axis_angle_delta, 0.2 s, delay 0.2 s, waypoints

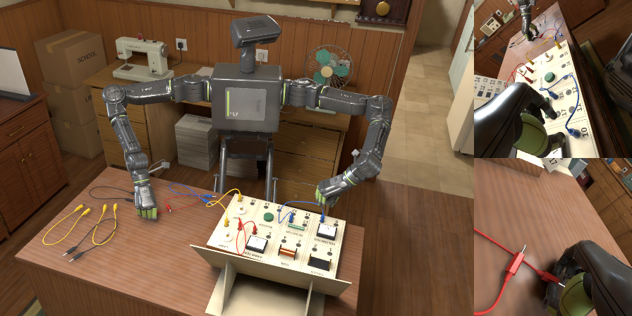R 438 -332 774, 0 -1 -100, 90 43 0, 1, tips 18 35 105, 19 58 106, 7 43 71, -10 40 63, -21 39 57. L 442 313 902, -2 -2 -100, 1 100 -2, 12, tips 14 -28 125, 15 -66 126, 6 -43 73, -10 -41 64, -22 -39 59. Base. Camera 1494 65 1827, -81 -6 -58, -8 100 1

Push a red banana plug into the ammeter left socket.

right position: -0.1 -0.1 3.3; rotation: -0.38 0.92 -0.07 0.4; gripper: 0.0; thumb: 0.1 1.0 -0.5; index: 0.2 -1.0 -0.4; middle: 0.0 0.0 -0.5; ring: 0.0 0.0 -0.5; little: 0.1 0.1 -0.4
left position: 0.0 0.0 1.1; rotation: 0.52 0.85 -0.02 0.3; gripper: 1.1; thumb: 0.0 -0.1 -0.1; index: 0.0 0.0 0.0; middle: 0.0 0.0 0.1; ring: 0.0 0.1 0.1; little: 0.0 0.0 0.0
base: 0.0 0.0 0.0
